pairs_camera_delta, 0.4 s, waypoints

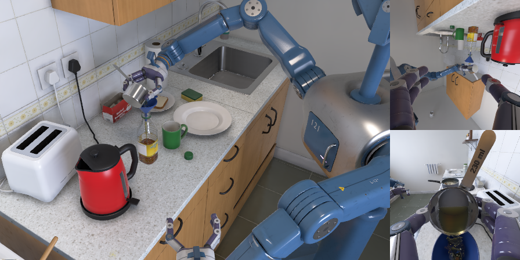R -196 -124 1161, -49 71 -50, -87 -33 37, 68, tips 0 -47 145, 12 39 147, -12 39 146. L -8 247 928, -9 -61 79, -100 1 -10, 100, tips 0 60 145, 12 -58 146, -12 -58 146. Camera 942, 4 -79 -61

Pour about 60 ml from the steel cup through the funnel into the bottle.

R: position x=+1 y=+1 z=+2 rotation rx=-3.1 ry=-1.3 rz=+1.3 grip=-14 thumb thumb_x=+0 thumb_y=+17 thumb_z=-2 index index_x=+0 index_y=-15 index_z=-3 middle middle_x=+0 middle_y=-15 middle_z=-2 | L: position x=+0 y=+0 z=+0 grip=+1 index index_x=+0 index_y=+0 index_z=+0 middle middle_x=+0 middle_y=+0 middle_z=+0
